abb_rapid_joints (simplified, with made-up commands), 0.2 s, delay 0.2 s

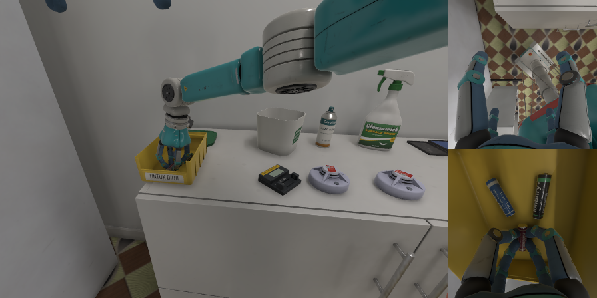R joints 66 24 -62 32 -100 66 25, 630 -234 19, 13 15 -98, -98 15 -11, 14, tips 0 -13 123, 14 0 122, 0 14 123, -14 0 122. L joints 133 21 -98 86 -44 73 -12, 348 -67 359, 0 0 -100, 0 -100 0, 126, tips 0 73 123, 73 0 123, 0 -73 123, -73 0 123. Torso joints 547. Camera 149 -56 312, 71 -55 -44, -61 -79 0
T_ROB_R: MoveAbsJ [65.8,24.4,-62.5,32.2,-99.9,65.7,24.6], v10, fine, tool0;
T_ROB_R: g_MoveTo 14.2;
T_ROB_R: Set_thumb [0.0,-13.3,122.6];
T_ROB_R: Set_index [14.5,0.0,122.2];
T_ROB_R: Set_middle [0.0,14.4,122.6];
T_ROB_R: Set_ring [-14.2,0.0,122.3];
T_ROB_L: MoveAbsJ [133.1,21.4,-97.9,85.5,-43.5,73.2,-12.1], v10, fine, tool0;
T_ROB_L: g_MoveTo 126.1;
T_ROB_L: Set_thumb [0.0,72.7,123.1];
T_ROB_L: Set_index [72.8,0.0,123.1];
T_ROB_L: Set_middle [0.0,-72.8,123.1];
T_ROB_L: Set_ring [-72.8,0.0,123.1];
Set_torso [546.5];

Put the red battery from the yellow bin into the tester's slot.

T_ROB_R: MoveAbsJ [66.8,31.5,-62.8,45.2,-100.0,70.1,30.2], v300, fine, tool0;
T_ROB_R: g_MoveTo 0.4;
T_ROB_R: Set_thumb [0.0,12.9,103.5];
T_ROB_R: Set_index [-20.5,0.0,93.3];
T_ROB_R: Set_middle [0.0,-20.6,92.6];
T_ROB_R: Set_ring [19.8,0.0,94.3];
T_ROB_L: MoveAbsJ [133.2,21.4,-97.9,85.6,-43.5,73.2,-12.1], v10, fine, tool0;
